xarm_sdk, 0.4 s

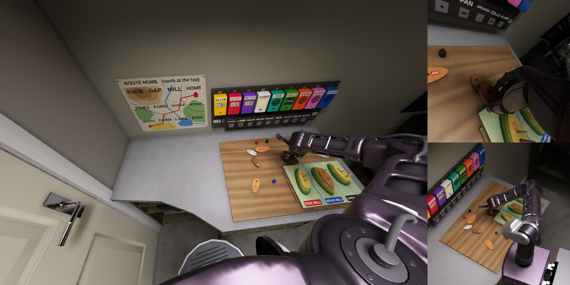R 401 -502 105, 1 6 -100, 32 -95 -6, 27, tips 13 21 107, 20 61 105, 3 61 105, -11 71 102, -23 73 92. Base. Head -17 50. Camera 124 -27 686, 62 -19 -77, -29 -96 0
arm.set_servo_cartesian([400.9, -502.4, 104.8, -176.7, -1.8, 18.4])
arm.set_gripper_position(287)
arm.move_thumb(12.8, 21.5, 106.9)
arm.move_index(19.9, 61.4, 104.7)
arm.move_middle(2.9, 61.2, 104.6)
arm.move_ring(-10.6, 70.8, 102.4)
arm.move_little(-23.2, 72.7, 91.7)
base.move(0.0, 0.0, 0.0)
head.move(-17.0, 49.9)

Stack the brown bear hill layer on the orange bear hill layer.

arm.set_servo_cartesian([322.8, -571.6, 125.1, -175.1, -1.2, 3.0])
arm.set_gripper_position(133)
arm.move_thumb(13.6, 46.2, 100.2)
arm.move_index(19.0, 50.9, 102.3)
arm.move_middle(3.5, 51.3, 100.8)
arm.move_ring(-10.7, 70.6, 102.4)
base.move(0.0, -0.1, 0.0)
